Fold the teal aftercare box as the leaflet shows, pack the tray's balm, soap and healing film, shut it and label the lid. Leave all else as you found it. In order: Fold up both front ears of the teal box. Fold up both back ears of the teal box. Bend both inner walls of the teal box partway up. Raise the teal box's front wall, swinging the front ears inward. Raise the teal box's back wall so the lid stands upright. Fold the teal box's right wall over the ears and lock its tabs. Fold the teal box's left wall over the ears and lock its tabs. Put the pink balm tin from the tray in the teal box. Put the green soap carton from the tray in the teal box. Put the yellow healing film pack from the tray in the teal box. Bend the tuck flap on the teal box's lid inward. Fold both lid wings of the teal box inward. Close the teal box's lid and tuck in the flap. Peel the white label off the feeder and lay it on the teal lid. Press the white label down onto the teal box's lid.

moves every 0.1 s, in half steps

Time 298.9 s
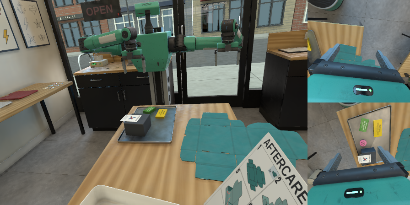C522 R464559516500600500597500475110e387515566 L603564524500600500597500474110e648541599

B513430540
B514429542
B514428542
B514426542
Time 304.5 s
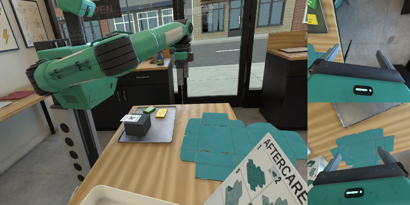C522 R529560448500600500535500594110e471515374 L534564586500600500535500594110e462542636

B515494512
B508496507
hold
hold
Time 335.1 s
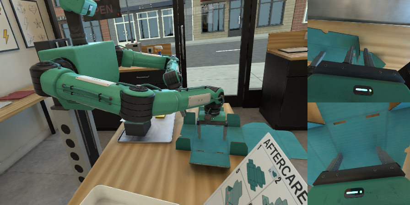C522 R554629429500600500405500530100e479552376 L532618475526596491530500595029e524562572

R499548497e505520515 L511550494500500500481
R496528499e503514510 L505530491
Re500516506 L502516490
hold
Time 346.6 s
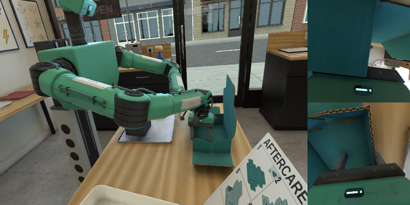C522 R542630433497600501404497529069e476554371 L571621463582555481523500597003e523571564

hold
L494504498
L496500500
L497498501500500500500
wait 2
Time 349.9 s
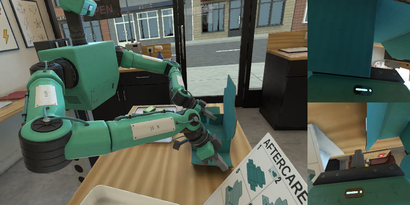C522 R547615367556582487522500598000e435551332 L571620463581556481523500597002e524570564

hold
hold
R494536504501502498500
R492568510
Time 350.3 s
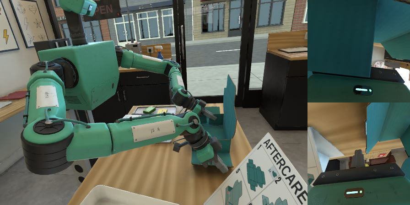C522 R547620368556582487523500597000e435553333 L571620463581556481523500597002e524570564

R500566534500502500500e526534521
R511536560e541522527
R515516577e548520531
R516506570e544516530
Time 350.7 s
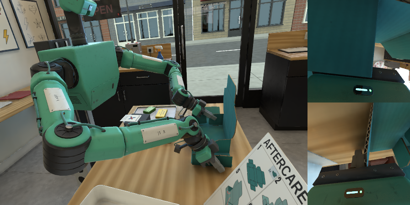C522 R549627379556582487523499597000e441559337 L571620463581556482522500597002e524570564

R510498547
R503494520
R500468504
R499438502499498497530
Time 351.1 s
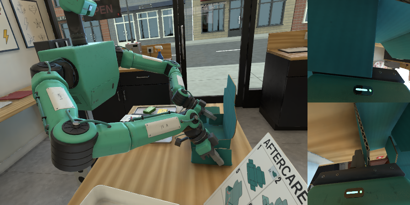C522 R550623383555582487524500597000e444558339 L571620463581556482522500597002e524570564

R501420513
R507424533501498498540e521466506
R513446556500498500537
R518472571500500500529
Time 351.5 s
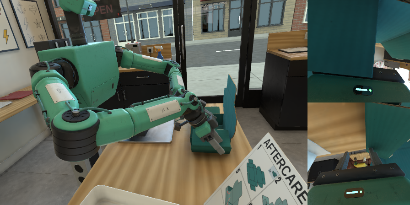C522 R552609391556582487523500597068e447552340 L571620463581556482522500597002e524570564

R519506578
R518532576500500500486
R515550566e547528546
R511562549499500502473
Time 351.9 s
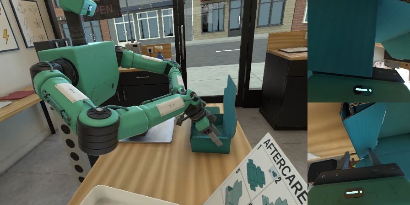C522 R555614405557581487523499597056e457556348 L571620463580556482522500597002e524570564

R505556521
R496560494497500503486
R496538488
R495532485497500501497
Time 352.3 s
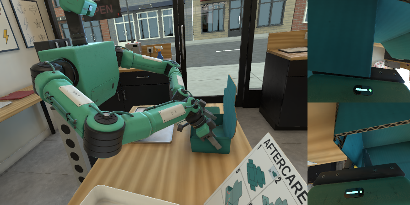C522 R556623408557581488523499597024e458561351 L571620463580556481523500597002e524570564

R494538487
R495544490
R497538492e503512508
R497532492499502502479
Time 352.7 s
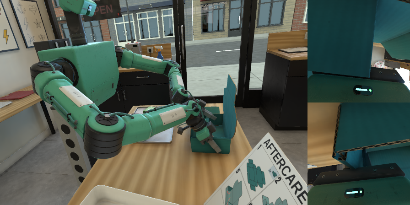C522 R555627407555582487523500597021e459562352 L570620463581556481523500597002e524570564

hold
R499526491497500497500
R498526493
hold
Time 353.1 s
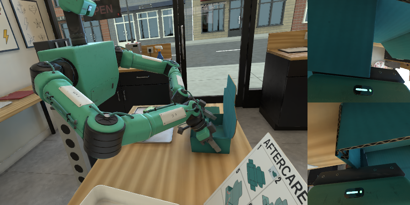C522 R555627407555583487524499597010e459562352 L570620463581556481523500597002e524570564

hold
hold
R499526497498498495509
hold
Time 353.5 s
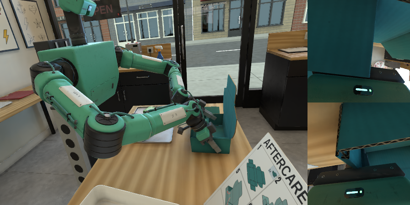C522 R555627407554583487524500597018e459562352 L570620463581556481523500597002e524570564

hold
R500524496498498495500
hold
hold
R500516496 L490496498499500497500
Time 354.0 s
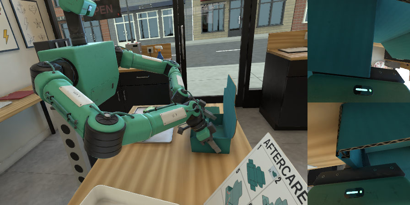C522 R555627407554583487523499597018e459562352 L570620463581556481523500597002e524570564

R500510496498500495490 L481488499499500502526
L477462504502502511500
L484440520505502521515e510452523
R500510496 L500438551507500526500e505438547
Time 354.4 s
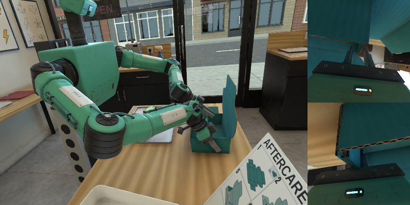C522 R555627407554583488523499597009e459562352 L567614465575563482523500597029e525566566

L514448580509500527491
R501510496497500492497 L522462599507500526500
L527474603506500524489
L531504598504500519500e470472572
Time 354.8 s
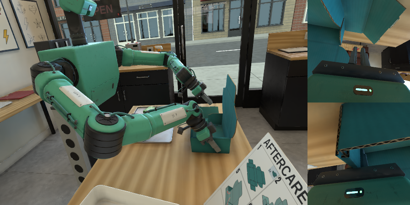C522 R555627407554583488523500597009e459562351 L570606481564576485523500597011e521556583

L536532589503500514491e471486559
L533550571503500510500e476502540
L527552551502500505500e482512523
L515532527501500503500e493508508
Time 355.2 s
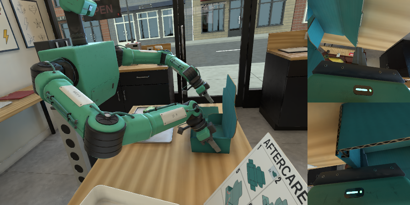C522 R555627407554583487523500597009e459561351 L578614500556582486523500597000e515554593

L503512508
hold
L499498497
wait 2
L499498497
hold
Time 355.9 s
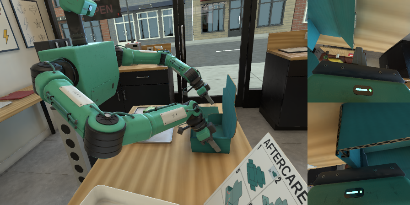C522 R555627407554583487523500597009e459562352 L578615501555582486523500597000e515555593

L499498497
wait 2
L496538505500498500500
L492572505501496498500
L487568478
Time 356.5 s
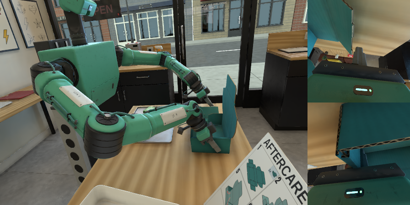C522 R555627407554583488523500597009e459562352 L578621501556582487522500597000e515558593

L483538444e521528450
L481516428e527520440
L482504431e526514444
L486504454
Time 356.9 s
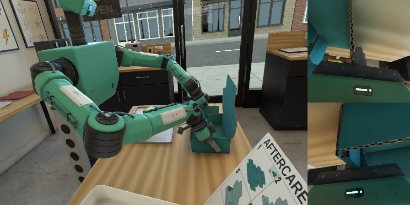C522 R555627407554583487523500597009e459562352 L575627489556582487521501598000e519562583

L493498478
L498472495
R501510496498500493500 L499440497501502498530
L497422486
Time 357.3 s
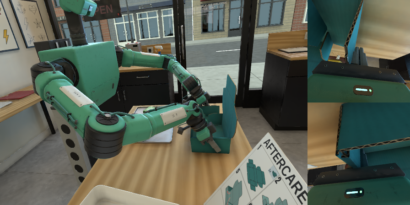C522 R555627407554583487523500597009e459562351 L574621487555582488521500598012e521561581

L491424467499502497540
L484446442498502499530e523480457
L481472428500502500520
L479506421
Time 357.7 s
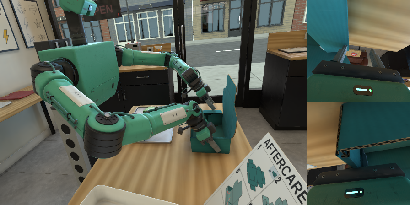C522 R555627407554583487523500597009e459562352 L572609477556582487522500598070e525556574

L480536424502500501485
L482558435
L486566447504500501466
L492552476e501522470
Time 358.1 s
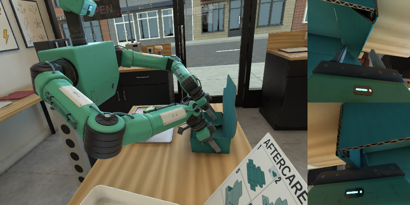C522 R555627407554583488523500597009e458562351 L569618463556582488521500598070e527563561

L498544499500502500460
L502534511500500500460
L503526514500500500474
L502530511
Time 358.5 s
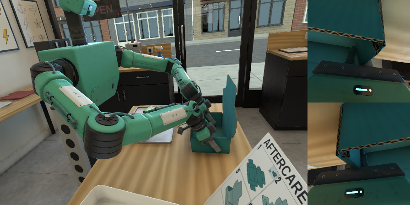C522 R555627407554583488523499597009e459562352 L568625462556582487522501598022e526566560

L503542510
L503542510
L503536510503500499479
hold
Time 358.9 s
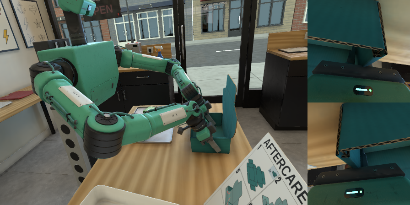C522 R555627407554583488523499597009e459562352 L568627462554583488521500598018e526567560

hold
hold
hold
hold
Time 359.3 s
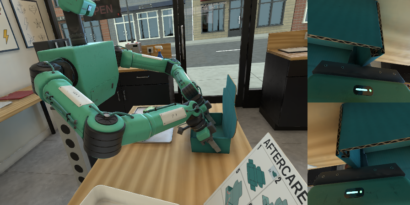C522 R555627407554583488523500597009e459562352 L568627463554583488520501598013e526567560

hold
hold
hold
hold
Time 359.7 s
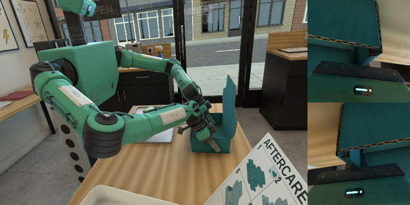C522 R555627407554583488523500597009e459562352 L568627463554583488520500598009e526567560

hold
L502520501
L502512501
L502510501
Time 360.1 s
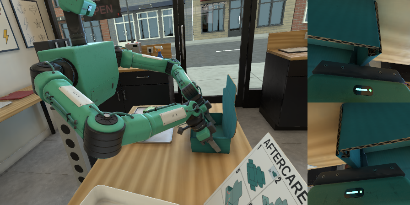C522 R555627407554583488523500597009e459562352 L569627464554583489520500598009e526567560

hold
L503518499
L503528499
hold
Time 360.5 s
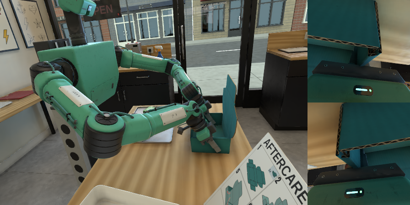C522 R555627407554583488523500597009e459562352 L569627463554583489521500598009e526567560

hold
L502530501498502495510
L502530501498502495509
hold
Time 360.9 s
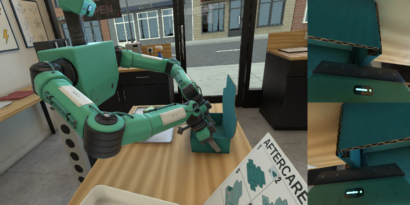C522 R555627407554583488523500597009e459562352 L568627463553584488521500598018e526567560

hold
hold
hold
hold
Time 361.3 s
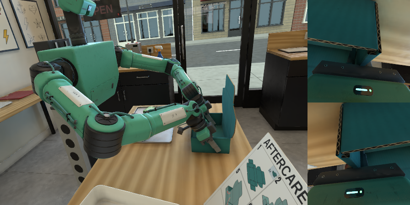C522 R555627407554583488523500597009e459562352 L568627463553584488521501598018e526567560

hold
R500500500 L506510502e500500500
R499492504498498495500 L506496502501500492490
R499490504 L506494502
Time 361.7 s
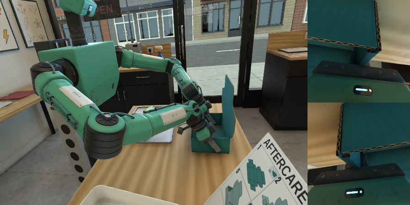C522 R555627407554583487523500597009e459562351 L569627463554584488522500598009e526566560

hold
hold
R493496506500498496500 L497498501
R477496510501500498500 L483500504499502497497
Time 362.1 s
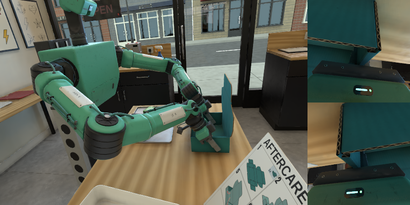C522 R555626407555582486523500597009e458562351 L568626463555583488522500598009e526566561

R457496516501502498500 L466500510499504497500
R439496519501504498500e480504484 L452498514499506497500
R432496521501504498500e480504484 L445500515499506497500
R435498520501504498500e482506486 L450500513501506498500
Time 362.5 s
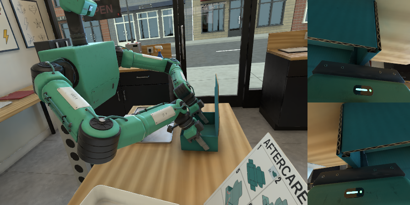C522 R542625410555582484528500596009e455562348 L559626466555582485526500596009e525567566

R446500518500504500500 L457500511500506500500
R468498511 L474502505
hold
L498500499
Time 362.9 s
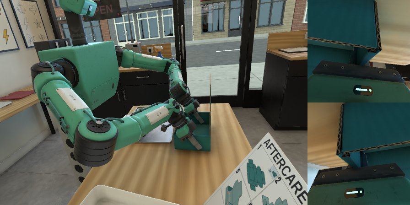C522 R537625412555582482530501595009e453563347 L555626467555582484529500596009e524567568

hold
hold
R499498504501498498500
R497492503502498501521 L496494500500500500521
R487470506503498508500 L489472502503500508500e508480497
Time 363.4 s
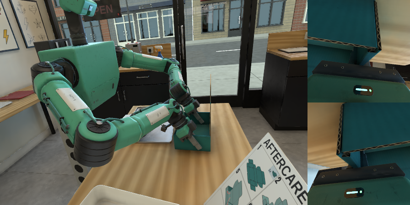C522 R537625412554582483530500596012e453563347 L554626467554582484529500596021e524567568

R477442508507498516518 L479444505506500517510e512464496
R468422511508500524500 L469420507508500524500e514454497
R465412514510500530503 L462410509510500530500e515452495
R467416513508500529500 L464416510509500527500e513458490
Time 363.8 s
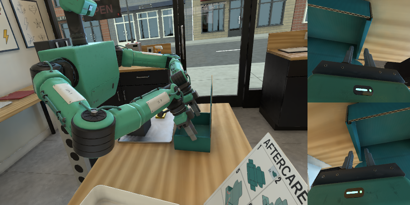C522 R531611414541591488529500596033e455554346 L549611469540591488529500596031e527558568

R473430509508500524500 L471430508508500523500e511464489
R483458506505500515500 L483460504505500515500e507478494
L493484502502498505503
hold
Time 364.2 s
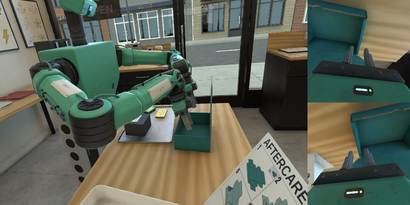C522 R527601416530595491529500596033e456549345 L545602470530595492528500596031e528553567

L498498499500500500500
hold
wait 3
L497500501
R496500499 L497500503
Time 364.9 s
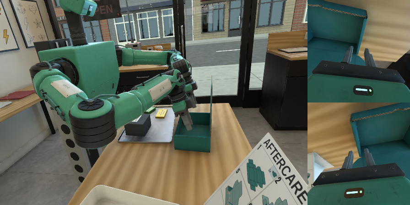C522 R527601416530595491529500596033e456549345 L545602469529595492528500596034e528553567

hold
hold
hold
B496499502
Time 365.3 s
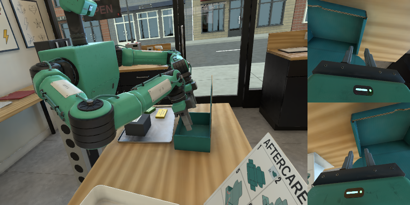C522 R527601416530595491529500596033e456549345 L545602470530595492528500596034e528553567

B483498507
B467496514
B455494519
L490492505 B452493521
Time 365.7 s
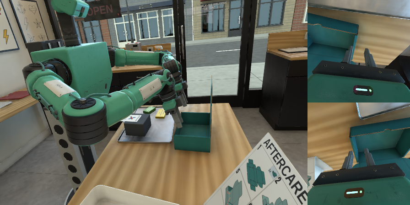C522 R518601423530595492525500597033e449549350 L534602477530595493525500597034e513553574

B458494518
R506504496 B473496512
hold
hold
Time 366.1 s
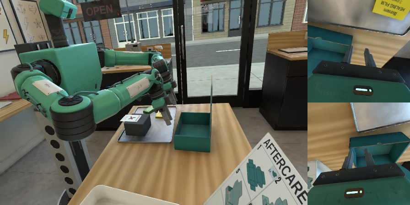C522 R508601429531595493522500598033e442549355 L521602485530595494521500598034e497553581

hold
hold
hold
hold
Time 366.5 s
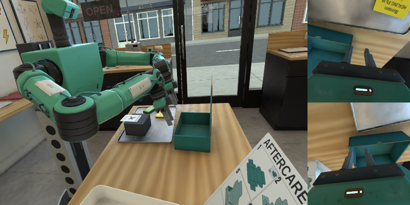C522 R508601430531595493522500598033e442549354 L522602485530595494521500598034e498553581

hold
hold
hold
hold
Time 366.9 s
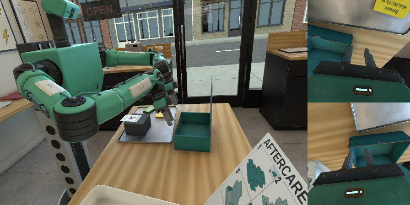C522 R509601429530595493522500598033e442549354 L522602485530595494521500598034e498553581

R506482472504494506500 L472498466502510505500
R516468442508486512500 L447500430505522510505
R524458415513480516500 L427500401506530513500
R528452406515478517500 L415500388508534514508e523504389
